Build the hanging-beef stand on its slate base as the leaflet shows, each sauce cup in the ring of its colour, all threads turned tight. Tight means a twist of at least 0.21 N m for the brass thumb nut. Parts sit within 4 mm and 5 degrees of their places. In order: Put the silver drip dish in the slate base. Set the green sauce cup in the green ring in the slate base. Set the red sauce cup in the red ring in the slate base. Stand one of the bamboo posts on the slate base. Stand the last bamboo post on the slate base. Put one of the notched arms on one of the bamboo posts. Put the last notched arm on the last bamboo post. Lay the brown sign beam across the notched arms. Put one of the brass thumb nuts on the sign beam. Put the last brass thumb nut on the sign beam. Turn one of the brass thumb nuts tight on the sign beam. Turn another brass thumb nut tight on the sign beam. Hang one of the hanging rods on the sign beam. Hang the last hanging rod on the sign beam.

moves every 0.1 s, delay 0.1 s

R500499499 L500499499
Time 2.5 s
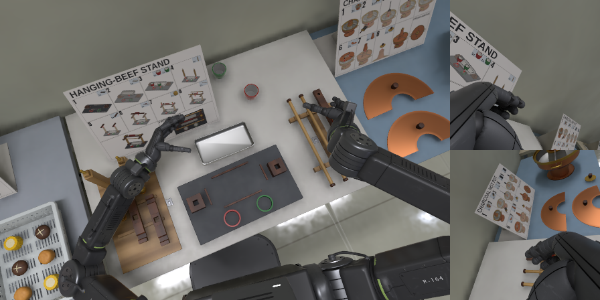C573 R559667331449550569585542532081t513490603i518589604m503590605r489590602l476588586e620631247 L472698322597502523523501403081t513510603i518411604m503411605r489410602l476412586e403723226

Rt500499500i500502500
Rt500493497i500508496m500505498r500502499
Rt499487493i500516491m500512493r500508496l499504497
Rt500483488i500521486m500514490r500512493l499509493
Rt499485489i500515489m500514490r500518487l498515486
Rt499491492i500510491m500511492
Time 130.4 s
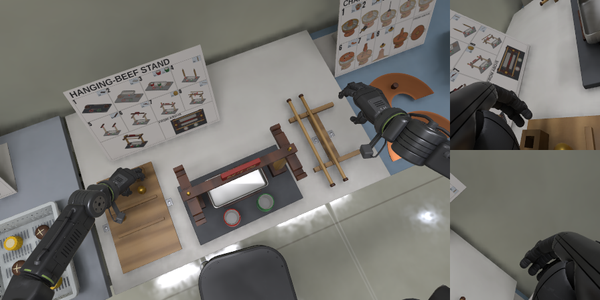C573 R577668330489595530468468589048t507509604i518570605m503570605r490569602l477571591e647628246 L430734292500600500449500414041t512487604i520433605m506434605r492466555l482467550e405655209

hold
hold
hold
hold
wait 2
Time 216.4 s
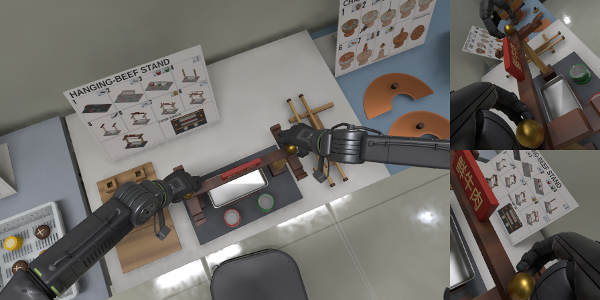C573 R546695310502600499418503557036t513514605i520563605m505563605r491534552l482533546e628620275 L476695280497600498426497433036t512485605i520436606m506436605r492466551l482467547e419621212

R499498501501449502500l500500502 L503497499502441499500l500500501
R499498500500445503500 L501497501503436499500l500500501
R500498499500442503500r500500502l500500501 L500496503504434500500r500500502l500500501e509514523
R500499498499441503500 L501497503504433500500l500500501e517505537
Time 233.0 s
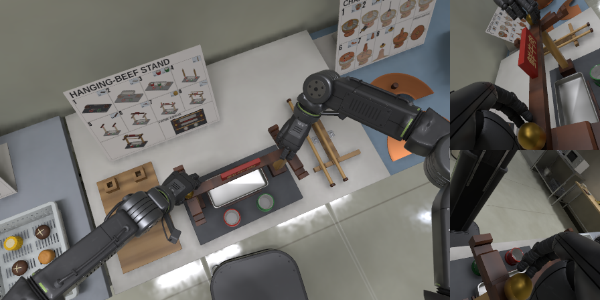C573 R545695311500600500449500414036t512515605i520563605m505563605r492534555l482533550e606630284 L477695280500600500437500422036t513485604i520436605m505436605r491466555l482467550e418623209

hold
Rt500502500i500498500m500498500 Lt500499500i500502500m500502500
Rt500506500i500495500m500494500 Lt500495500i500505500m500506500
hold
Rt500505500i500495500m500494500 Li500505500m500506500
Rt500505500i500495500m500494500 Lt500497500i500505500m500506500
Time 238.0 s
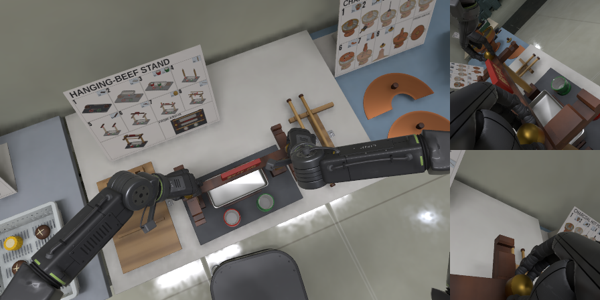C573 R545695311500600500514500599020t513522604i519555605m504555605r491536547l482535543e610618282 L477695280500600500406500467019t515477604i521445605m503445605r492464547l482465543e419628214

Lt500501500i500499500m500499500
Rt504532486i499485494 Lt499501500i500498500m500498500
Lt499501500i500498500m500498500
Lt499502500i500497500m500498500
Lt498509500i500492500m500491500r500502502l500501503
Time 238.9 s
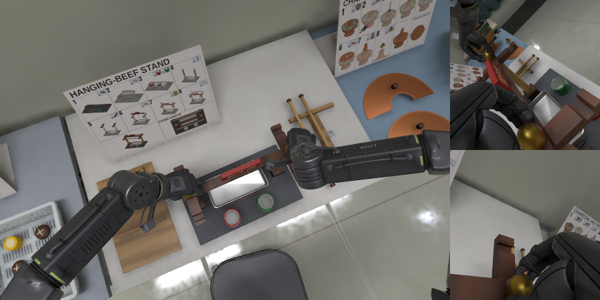C573 R545695311500600500514500599020t513522604i520554605m504555605r491536547l482535543e610618282 L477695280500600500405500468040t514488605i520435605m504435605r492465550l482466546e419628214

Lr500500502l500500501
Lt499499500r500500502l500500501
Lr500500502
Ll500500501
Lr500501502l501501502
Rt503531487m501484493
hold
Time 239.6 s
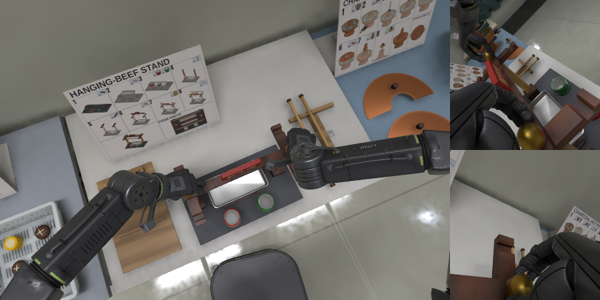C573 R545695311500600500514500599020t513522604i520554605m504555605r491536547l482535543e610618282 L477695280500600500405500468040t512487604i520435605m505434605r492466556l482467550e419628214

hold
R501499499500496500500t501517495i498492498m499491497
R501499499500490500500t499500500i499500500m498500500
R501499499500476500500t500499500i500501500m499501500
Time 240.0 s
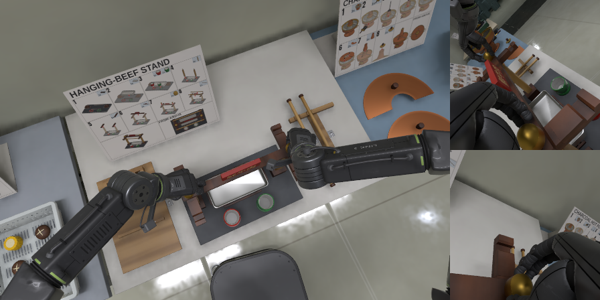C573 R545695311500600500511500599022t513521605i520555605m505556606r491536547l482535543e611618282 L477695280500600500405500468040t512487604i520435605m505434605r492467556l482467550e419628214

R501499498500461500500t500499500i500501500m499502500e527496490
R501499498500450501500t500499500i500502500m500502500e537503486
R502499499500448501500t499498500i500502500m500502500 Le502497503
R502499499501461501500t498494499i500507499m500507499r500499503l500500502
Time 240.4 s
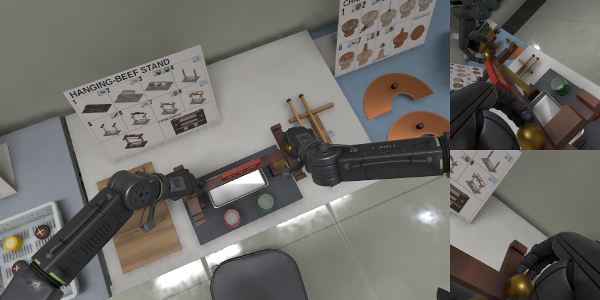C573 R545695311501600499464501593027t514519605i520558605m504559606r491536547l482535543e621618278 L477695280500600500405500468040t512487604i520435605m505434605r492467556l482467550e419628214

Rt499495499i500508499m501506499l500499503
Rt499497500i500505500m501504500r500498506l500499505
R500499499500497501500i500501500l500499504
Rr500500503
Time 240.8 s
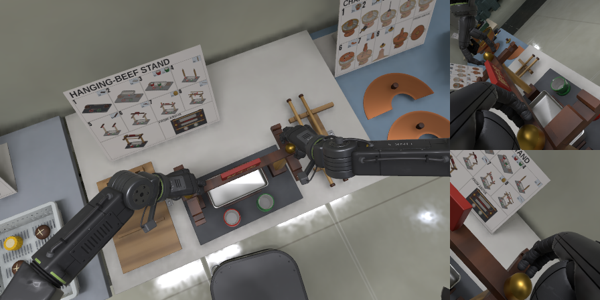C573 R545695311500600500447500585038t513514604i520565605m505564605r492534551l482534547e625618276 L477695280500600500405500468040t512487604i520435605m505434605r492467556l482467550e420628214

Rt500501500i500499500r500500502
Rr500500502l501500501
R500500499500490500500e505508499
R500500498500473499500e511510496
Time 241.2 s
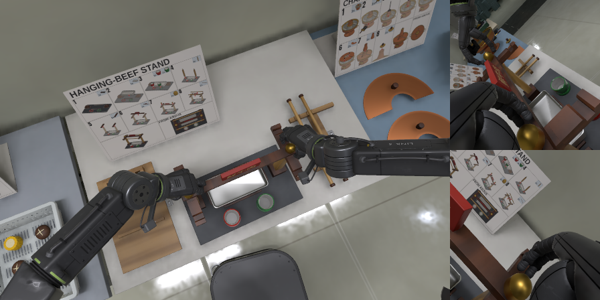C573 R545695311500600500445500583037t513515604i520564605m506564606r492534554l482533549e625618276 L477695280500600500405500468040t512487604i520435605m505434605r492467556l482467550e420627214

R501500498499458499500r500500501l500500501e511505495
R502500499500451500500
R501498501501450502500e506511498
R500497502501449502500e506530500
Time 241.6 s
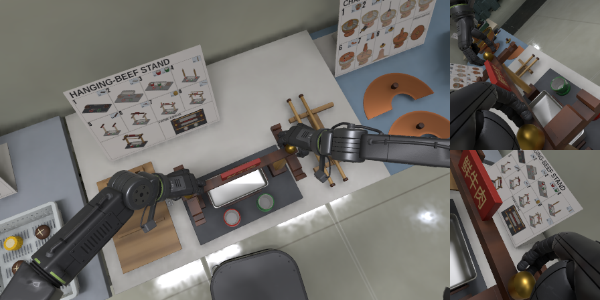C573 R546696311502600499412502547036t513515604i520564605m506564606r492534555l482533550e628620275 L477695280500600500405500468040t512487604i520435605m505434605r492467556l482467550e420627214

R499498501500447502500
R499498499500444503500
R499498498500444503500
R499498498500453503500
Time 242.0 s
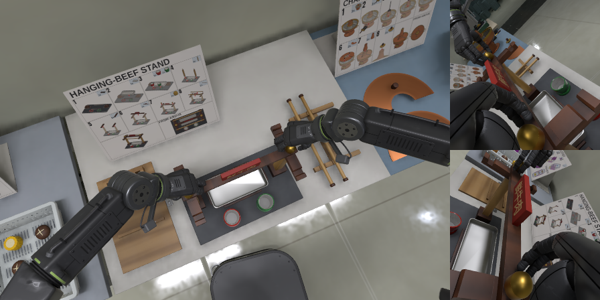C573 R546695311502600500401502490036t513515604i520564605m506564606r492534555l482533550e627631276 L477695280500600500405500468040t512487604i520435605m505434605r492467556l482467550e420627214

R499499498500466502500
R499499498500480501500
Re490500505
hold
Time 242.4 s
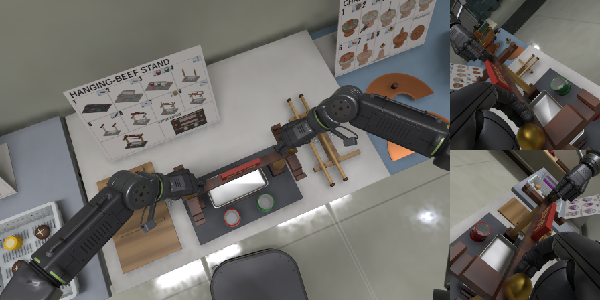C573 R545695311500600500408500461036t513515604i520564605m506564606r492534555l482533550e623635278 L477695280500600500405500468040t512487604i520435605m505434605r492467556l482467550e420627214

hold
R501500499500500500500
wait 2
Rt500505500i500496500m500494499
hold
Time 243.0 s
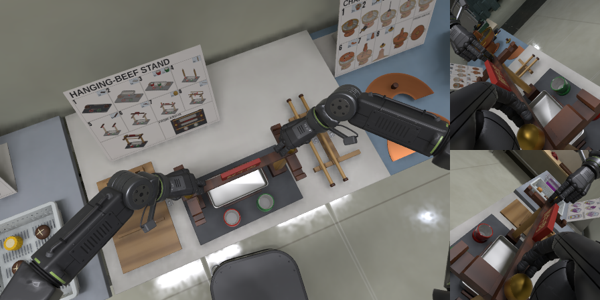C573 R545695311500600500409500460036t513515604i520564605m506564606r492534555l482533550e622634279 L477695280500600500405500468040t512487604i520435605m505434605r492467556l482467550e420627214

Ri500496501m500494500
Rt500504500i500496500m500495500
Rt500504500i500496500m500496500
Rt500499500i500494500m499500500
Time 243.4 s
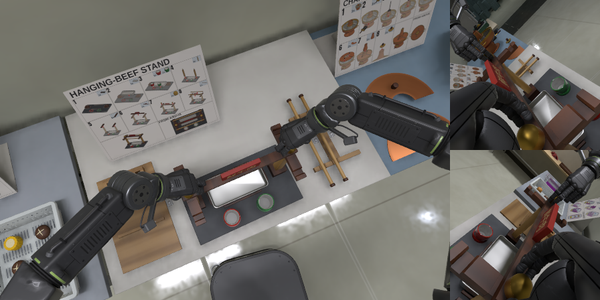C573 R545695311500600500408500460026t513519605i520559605m506558605r492534555l482533550e622634279 L477695280500600500405500468040t512487604i520435605m505434605r492467556l482467550e420627214

hold
Rt501512497i499496499m500494498r500500499
Rt502523493i498491497m500489496r500500497l500500498
Rt501517496i499494498m500492498l501500498
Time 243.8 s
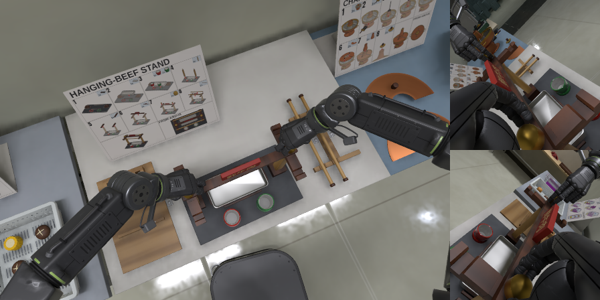C573 R545695311500600500409500460023t513521604i520556605m505557605r492534554l482533549e622634279 L477695280500600500405500468040t512487604i520435605m505434605r492467556l482467550e420627214

R501499499500504500500t501518495i499492497m500491497
R500499499500512500500t502520494i499491497m499489496r500500498l501501498
R501499499500521500500t502522493i498490497m499488495r500500498
R501499499500529500500t503522493r500500498l500500498
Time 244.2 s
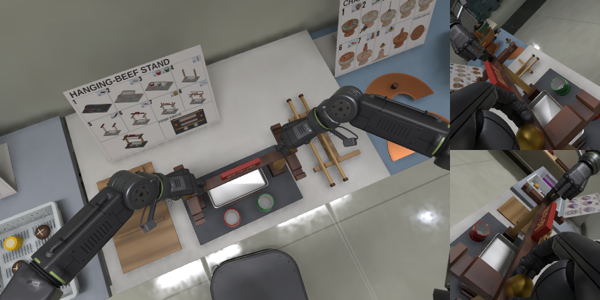C573 R545695311500600500405500470022t511521604i520555605m505557605r492534552l482534547e624633278 L477695280500600500405500468040t512487604i520435605m505434605r492467556l482467550e420627214

R501499499500534500500t505525491i498489496m500486494r500500498l500500498e516487492
R501499499500537500500t506526490r500500498
R501499499500532501500t507529488i498487495m500484493r500500498l500500498
Rt508530487i498486495m499482492r500501498
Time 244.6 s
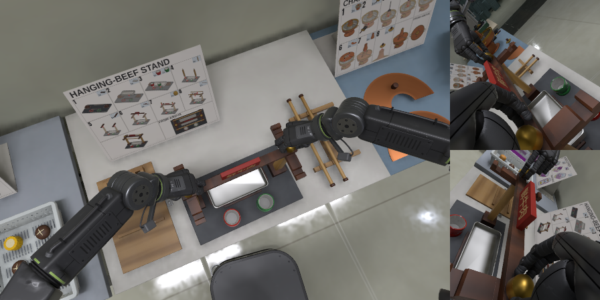C573 R545695311501600500400501503021t510522604i520555605m505558605r492534550l482534545e628630276 L477695280500600500405500468040t512487604i520435605m505434605r492467556l482467550e420627214

R501498499500510501500l500501498
Rt509529488
hold
Rt510529488r500501499
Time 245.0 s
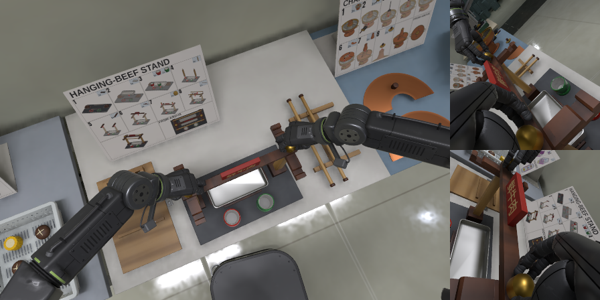C573 R545695311500600499401500515020t509523604i521555605m504557605r492535548l482535543e630628275 L477695280500600500405500468040t512487604i520435605m505434605r492467556l482467550e420627214

R500499499501502500500
R500499499501509500500
R501499499500515500500e498486500
R501499499500518500500
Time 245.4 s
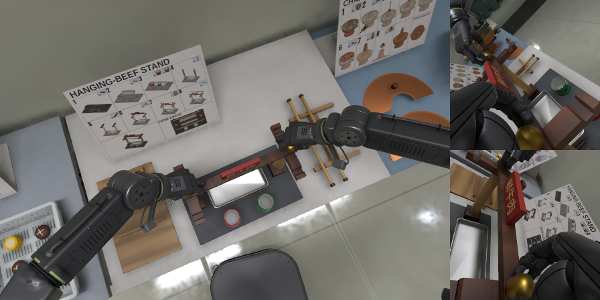C573 R545695311500600500402500522020t509523604i521555605m504557605r492536547l482535543e630626275 L477695280500600500405500468040t512487604i520435605m505434605r492467556l482467550e420627214

R501499499500516500500t511529487
hold
hold
hold
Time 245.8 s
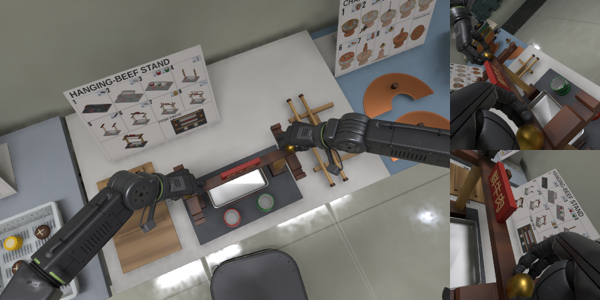C573 R545695311500600500406500535020t510523604i521556605m504555605r492536547l482535543e630623274 L477695280500600500405500468040t512487604i520435605m505434605r492467556l482467550e420627214

Rt511530487i496484494m501485493
R500499498500501500500
hold
hold
hold
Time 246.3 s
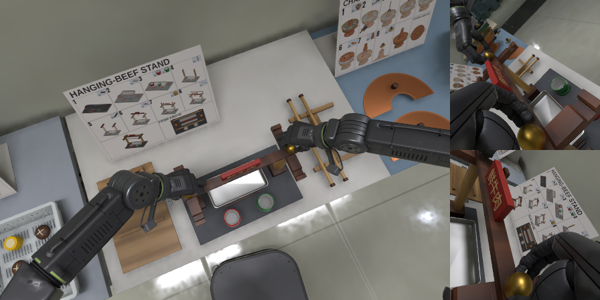C573 R546695311500600500406500535020t512523604i520556605m506555605r492536547l482535543e630623274 L477695280500600500405500468040t512487604i520435605m505434605r492467556l482467550e420627214

R499499498500508500500
R499499498500517499500
R499499498500527499500
R499499498500532500500t512530487i498484495
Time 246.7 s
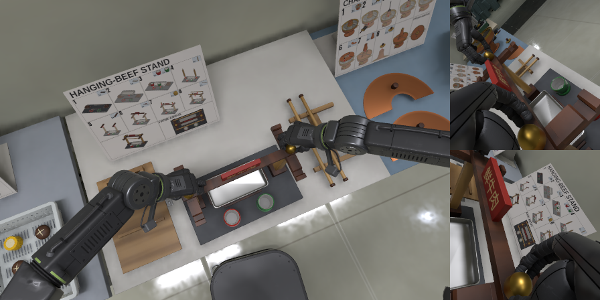C573 R546695311500600500411500545020t510523604i520556605m506555605r492536547l482535543e629621274 L477695280500600500405500468040t512487604i520435605m505434605r492467556l482467550e420627214

R499499499500526501500
hold
Rt515531486m498484492
hold
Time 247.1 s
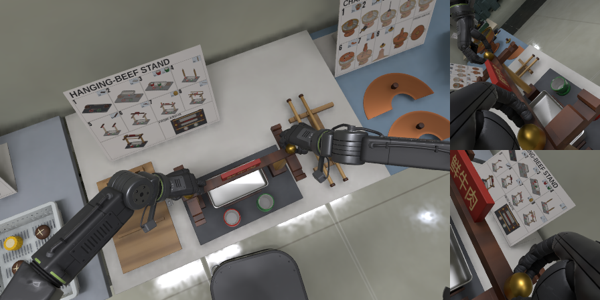C573 R546695311499600499424500565020t508523604i521555605m506556605r492536547l482535543e630622275 L477695280500600500405500468040t512487604i520435605m505434605r492467556l482467550e420627214

hold
Rt516531486m499485493
Rt509516495i498492498m500492497
Rt499500500i500499500m501500500
Rt500499500i500501500m500501500
Rt501499500i500502500m500502500
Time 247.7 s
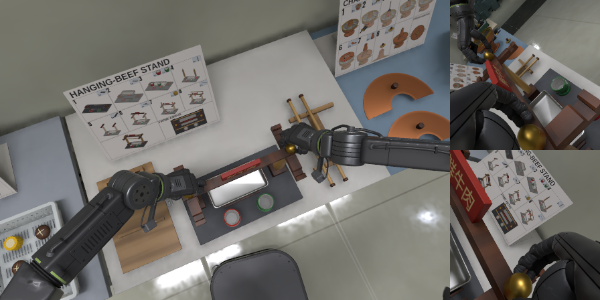C573 R545695311499600499425500566023t507521604i522556605m506556605r492536547l482535543e630622275 L477695280500600500405500468040t512487604i520435605m505434605r492467556l482467550e420627214

Rt502499500i500503500m500502500
Rt502498500i500503500m500503500
Rt503492500i500508500m500509500r500500502l500499503
R501499499t505491500i499507500m500509500r500499503
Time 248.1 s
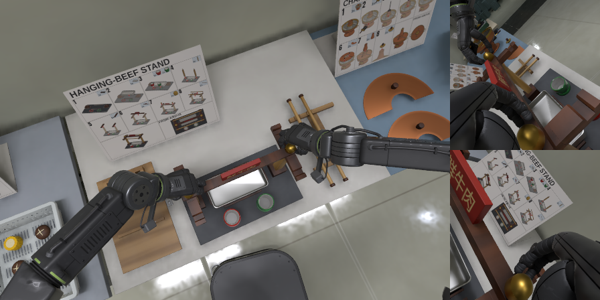C573 R545695311499600499425500567030t509518604i522560605m506560605r492536547l482535543e629623275 L477695280500600500405500468040t512487604i520435605m505434605r492467556l482467550e420627214

Rt504494500i499506500m500505500r500498504l500498505
Rt502498500r500499504
Rt501501500i499501500r500500503l500500502
Rr500500503l501500501
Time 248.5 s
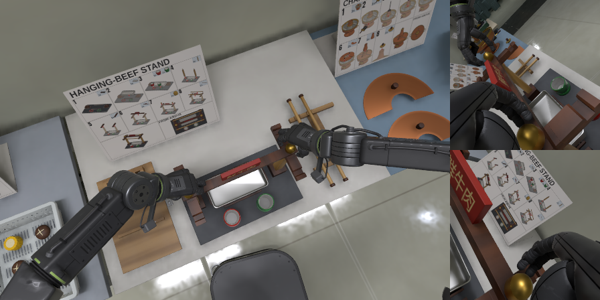C573 R545695311499600499425500567041t512512604i520565605m506565605r492534553l482533548e630622274 L477695280500600500405500468040t512487604i520435605m505434605r492467556l482467550e420627214

Rl501500501
Rl501499502
Rr500500502
Rl500500501
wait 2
R500492499 L500492499
R500484499 L500483499
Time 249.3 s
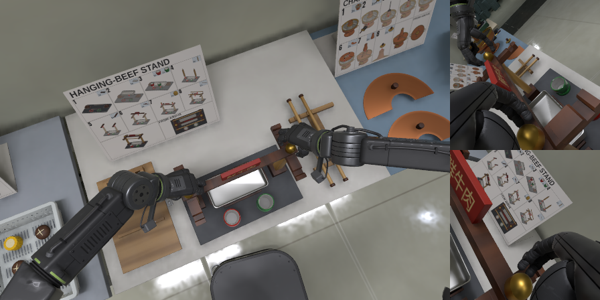C573 R545695311500600499425500567040t513513604i520566605m506565605r492534556l482533550e630622274 L477695280500600500405500468040t512487604i520435605m505434605r492467556l482467550e420627214

R501472498 L500470499
R503465497501499500500 L499463498500499500500
R512468494501494500500 L493463498501495500500
R524477490501489501500 L487469499503490499500
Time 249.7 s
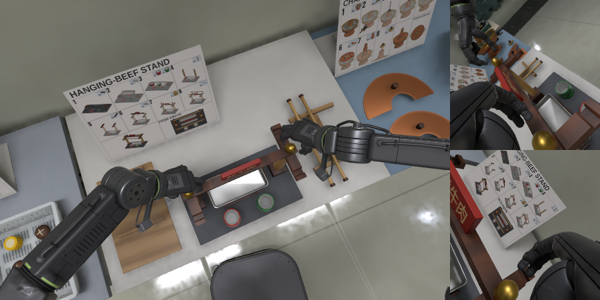C573 R546687311499600500425500566040t513513604i520566605m506565605r492534556l482533550e631619273 L477686280500600500406500467040t512487604i520435605m505434605r492467556l482467550e419625212

R536492486500483502500 L481478500504484498500
R544505484500480503500 L478485500505480497500
R545519483500477503500 L475490500505477496500e491498471
R543529484500476503500 L474492500506476496500
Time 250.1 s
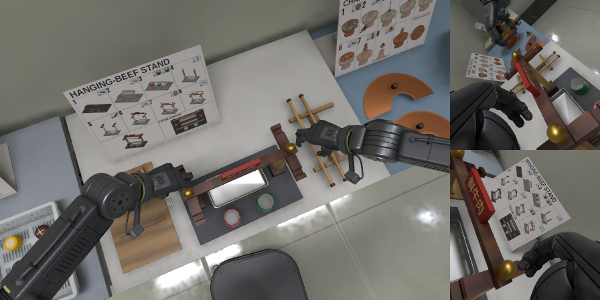C573 R559685306497600500413497548040t513513604i520566605m506565605r492534556l482533550e645621263 L469678281502600506415505448040t512487604i520435605m505434605r492467556l482467550e416623202

R535535487501476503500 L472492500506476497500
R526537491501476503500 L472492500506476497500
R519540493501476503500 L471492500505476497500
R514544495501476503500 L472493500505476496500
